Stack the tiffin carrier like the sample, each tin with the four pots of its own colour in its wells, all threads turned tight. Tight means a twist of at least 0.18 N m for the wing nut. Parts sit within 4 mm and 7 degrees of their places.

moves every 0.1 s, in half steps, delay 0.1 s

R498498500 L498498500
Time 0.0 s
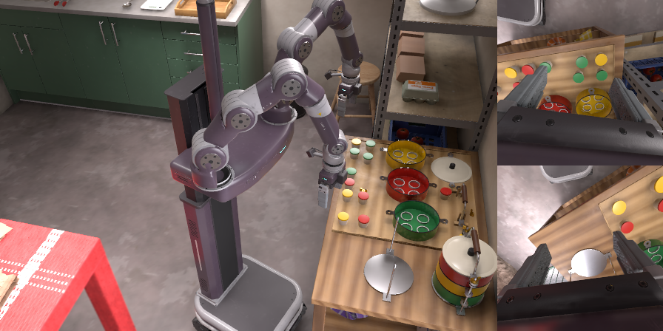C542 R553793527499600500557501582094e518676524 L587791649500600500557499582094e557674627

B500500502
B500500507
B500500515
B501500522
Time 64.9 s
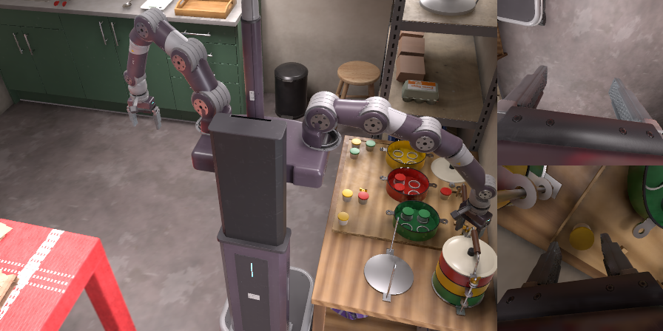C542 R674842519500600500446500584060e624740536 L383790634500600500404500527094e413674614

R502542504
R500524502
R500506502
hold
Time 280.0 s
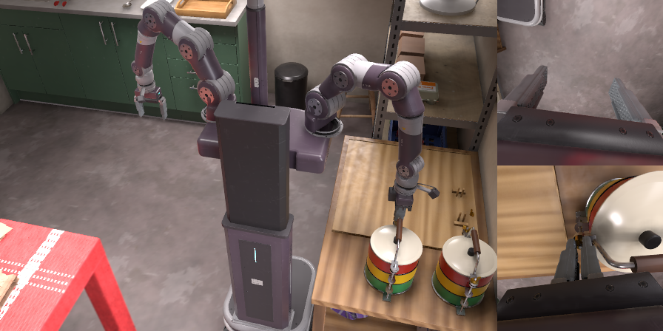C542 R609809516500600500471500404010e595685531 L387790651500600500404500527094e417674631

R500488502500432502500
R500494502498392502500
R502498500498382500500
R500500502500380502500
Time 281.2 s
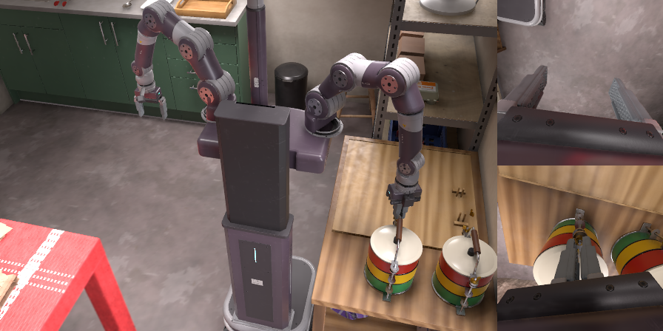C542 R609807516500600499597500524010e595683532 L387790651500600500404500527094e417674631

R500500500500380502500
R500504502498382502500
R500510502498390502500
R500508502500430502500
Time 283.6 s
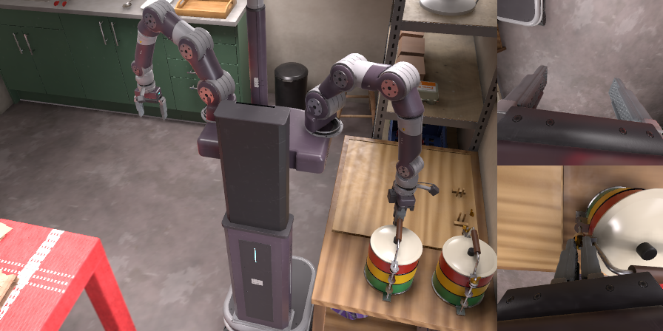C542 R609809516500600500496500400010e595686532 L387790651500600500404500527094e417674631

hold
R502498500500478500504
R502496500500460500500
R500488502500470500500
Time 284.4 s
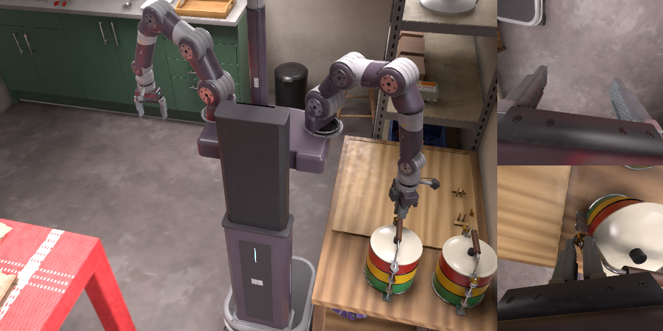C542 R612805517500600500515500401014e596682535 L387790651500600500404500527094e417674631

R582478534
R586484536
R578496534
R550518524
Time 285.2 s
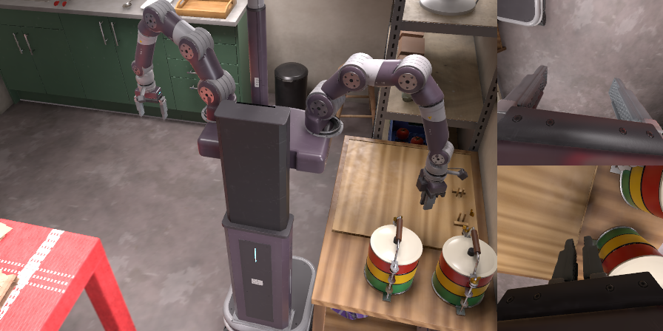C542 R634807526500600500515500401014e607687543 L387790651500600500404499527094e417674631

hold
B501500500
B508498500
B518496499
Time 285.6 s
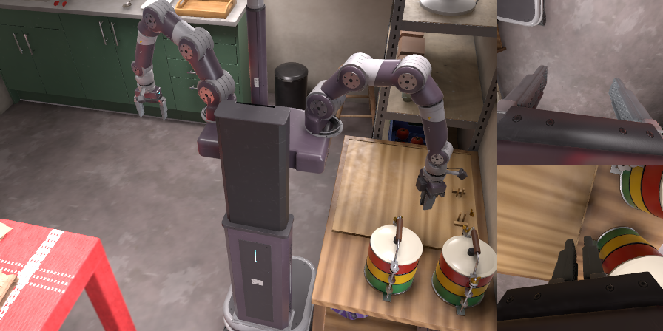C542 R634806526500600500515500401014e608687544 L387790651500600500404500527094e418674632

R504500506 B523496499
B516497500
hold
hold
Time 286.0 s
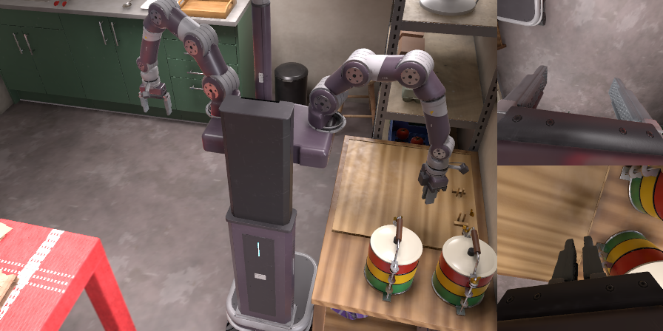C542 R639807535500600499515499401014e611687550 L392791660499600500404499527094e421674638

hold
hold
hold
hold
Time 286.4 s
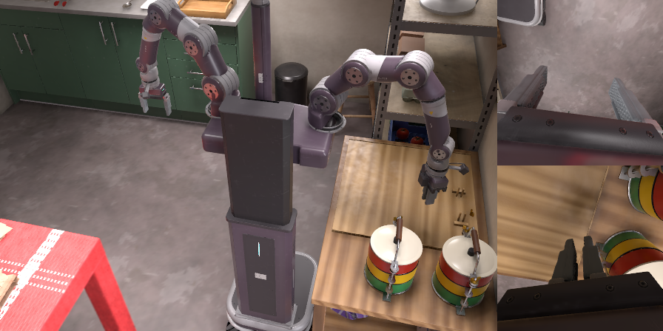C542 R637807531500600500515500401014e611687549 L391790657500600501404500527094e421674638

hold
hold
hold
R502502500500498500506
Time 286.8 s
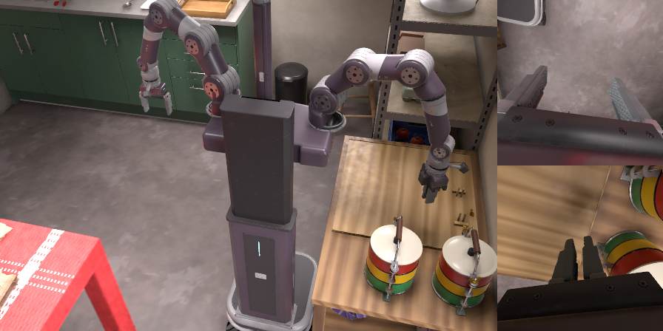C542 R638807533500600499515499401014e611687549 L391790658500600500404499527094e421674638

R525514510498482498500
R553528522496464496500
R580544534494448496500
R595554539494438494500
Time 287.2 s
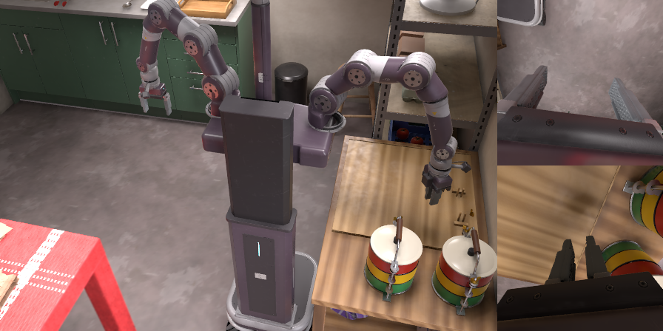C542 R643810534501600498528498404020e614691551 L391790658500600500404500527094e421674638

R603560542495432492500
R605560542493430489500
R605560544493428489500
R605558546495428492500
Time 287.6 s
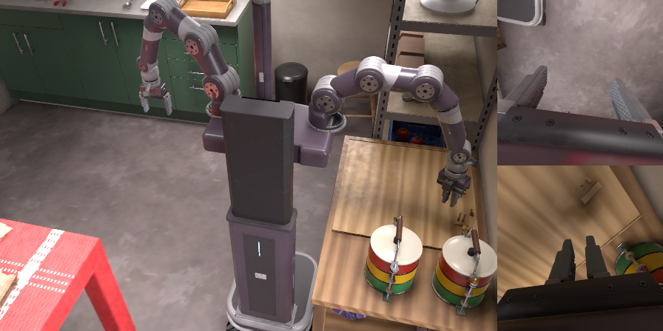C542 R668824544508600496575491434020e628711559 L391790658500600500404500527094e421674638

R601556544495432492500
R597556541495434490500
R580544534495446490500
R554530524496462494500
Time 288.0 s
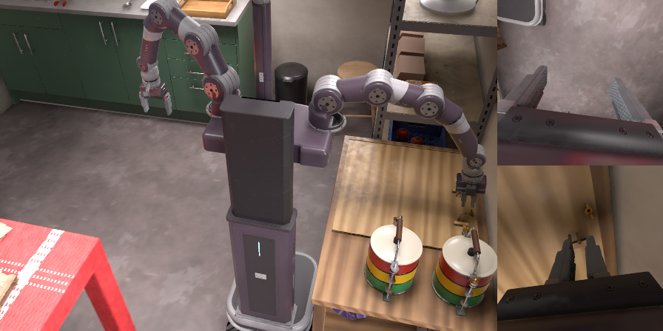C542 R689837552515599498596485478020e633733565 L391790658500600500404500527094e421674638

R529514514498478496500
hold
hold
hold
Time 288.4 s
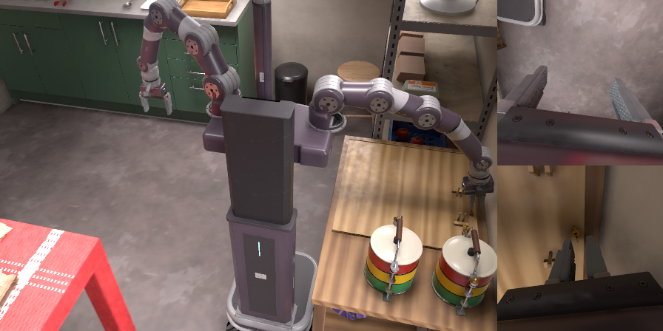C542 R694840555517599499598483492020e633738566 L391790658500600500404499527094e421674638

hold
hold
R500518502
R500538504500502502500
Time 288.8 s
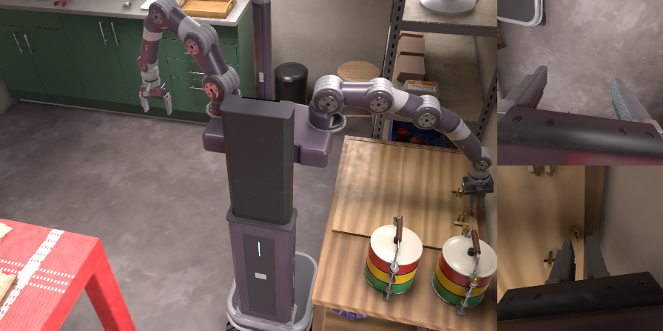C542 R694841555517598499598483491020e633740566 L391790658500600500404499527094e421674638

R500544504
R500538502
R500524500
R500510500
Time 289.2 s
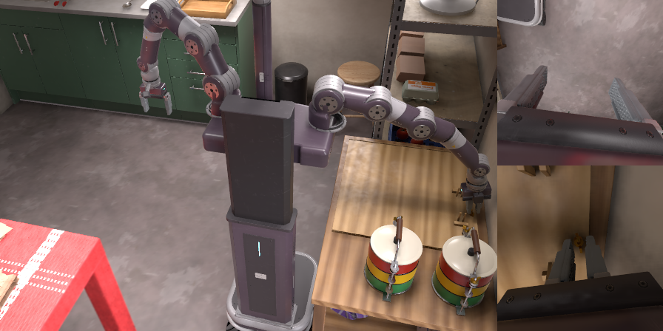C542 R694849555516599499598484491020e631750567 L391790658500600500404499527094e421674638

R500502500
hold
hold
R496500500
R494500500500500500480
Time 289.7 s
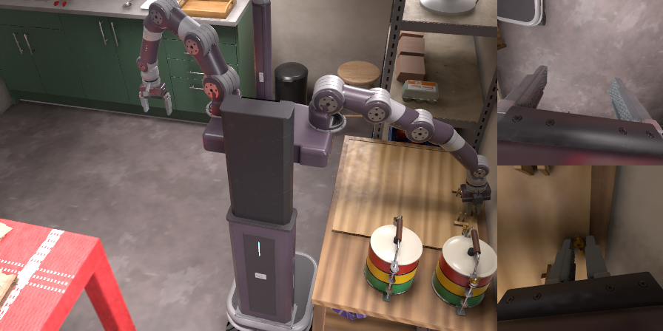C542 R695850555516599498598484491020e631752567 L391790658500600500404499527094e421674638

hold
hold
R498498502
hold
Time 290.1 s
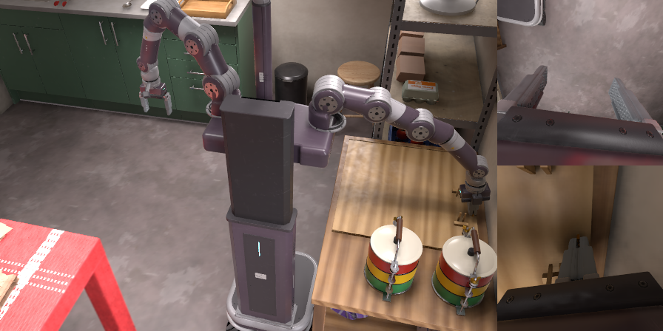C542 R694850555516599498598484491003e631751567 L391790658500600500404499527094e421674638

hold
hold
R496470500
R490442499
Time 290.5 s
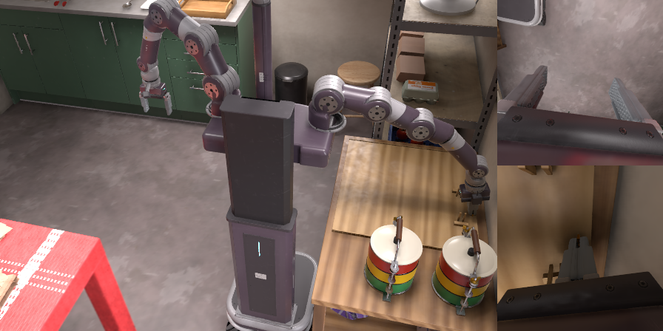C542 R694848555516599498598483491003e631748567 L391790658499600500404499527094e421674638

R468426498
R442424496
R428422495
R424426496
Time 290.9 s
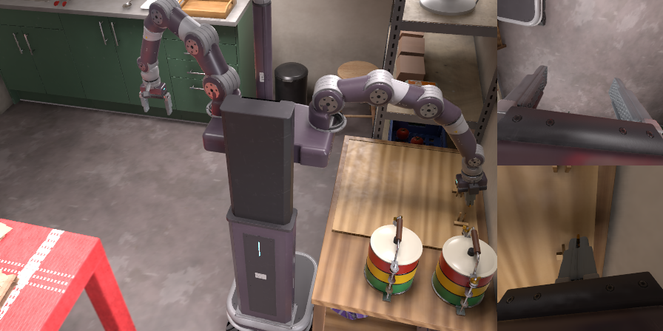C542 R686834555517598498598483491003e632728566 L391790658499600500404499527094e421674638

R424428496
R426430497
R428430495
R428430495
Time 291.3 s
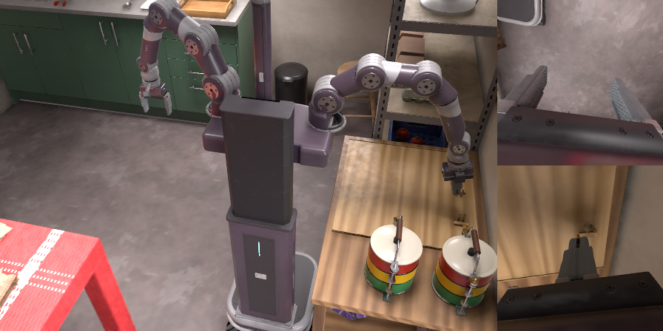C542 R670819554517598498598483491003e626705564 L391790658499600500404499527094e421674638

R426430495
R428432495
R438442497
R454458499
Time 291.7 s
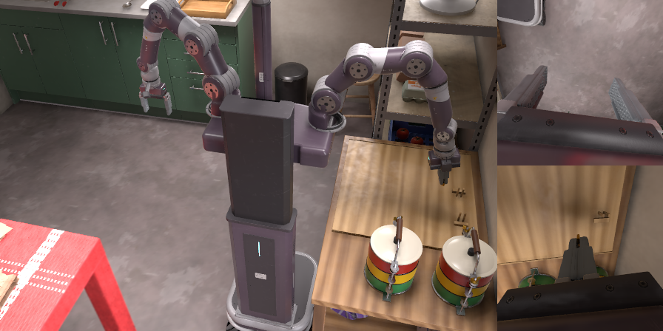C542 R655804553517599498598483491003e616688564 L391790658499600500404499527094e421674638

R476478498
R492492499
hold
hold
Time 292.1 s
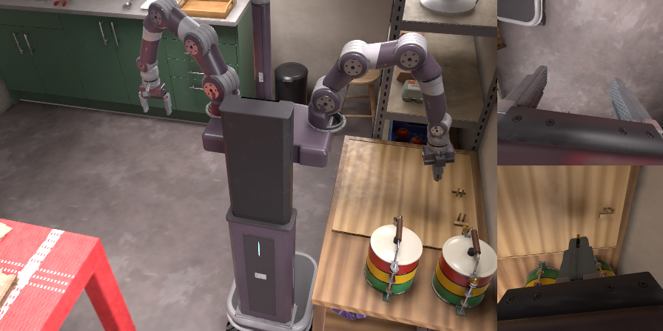C542 R650800553516599499598484491003e611681564 L391790658500600500404499527094e421674638

R500500500
B493500500
B482500500
B469500500
